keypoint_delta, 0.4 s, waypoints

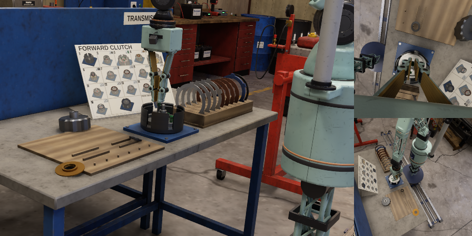R -34 402 1730, 1 100 -1, -87 1 49, 10. Camera 535, 2 27 96, 100 -8 0

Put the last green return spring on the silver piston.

R496544504489499504509499498
